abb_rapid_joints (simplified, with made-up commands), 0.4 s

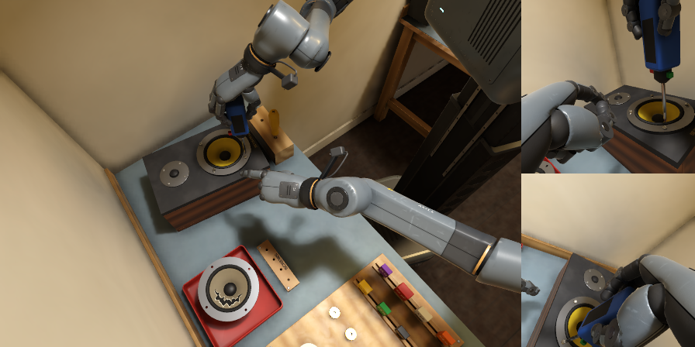R joints 35 29 -44 115 14 -97 61, 563 -64 355, 1 -1 -100, 100 -7 1, 33, tips 18 27 123, 26 74 124, 6 79 124, -15 78 121. L joints 18 53 -57 110 -1 -22 83, 533 55 238, 15 -52 -84, -93 21 -30, 0, tips 35 -78 94, 30 -110 121, 6 -40 65, -13 -38 59. Torso joints 861. Base. Camera 583 409 928, -5 -48 -87, -97 25 -9
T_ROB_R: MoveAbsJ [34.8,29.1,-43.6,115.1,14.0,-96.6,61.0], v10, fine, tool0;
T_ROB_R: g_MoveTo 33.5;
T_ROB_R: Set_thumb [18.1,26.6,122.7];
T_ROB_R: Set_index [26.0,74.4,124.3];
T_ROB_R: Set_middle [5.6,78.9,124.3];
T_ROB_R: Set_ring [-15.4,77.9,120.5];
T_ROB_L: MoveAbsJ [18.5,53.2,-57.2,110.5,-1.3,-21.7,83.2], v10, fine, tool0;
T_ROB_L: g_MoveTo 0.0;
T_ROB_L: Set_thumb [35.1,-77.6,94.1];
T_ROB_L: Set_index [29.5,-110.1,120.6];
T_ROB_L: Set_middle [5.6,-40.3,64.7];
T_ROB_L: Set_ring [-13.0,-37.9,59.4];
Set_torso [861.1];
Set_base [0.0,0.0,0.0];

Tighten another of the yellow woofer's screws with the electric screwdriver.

T_ROB_R: MoveAbsJ [34.4,29.1,-44.1,114.6,13.5,-95.7,61.2], v20, fine, tool0;
T_ROB_R: g_MoveTo 18.9;
T_ROB_R: Set_thumb [19.5,54.1,112.7];
T_ROB_R: Set_index [25.1,57.3,119.8];
T_ROB_R: Set_middle [5.6,69.5,122.1];
T_ROB_R: Set_ring [-15.4,73.0,119.6];
T_ROB_L: MoveAbsJ [18.4,53.2,-57.2,110.4,-1.4,-21.6,83.2], v10, fine, tool0;
T_ROB_L: Set_thumb [35.0,-77.5,94.1];
T_ROB_L: Set_index [29.2,-110.8,120.1];
T_ROB_L: Set_middle [5.6,-40.3,64.6];
T_ROB_L: Set_ring [-12.8,-38.0,59.3];
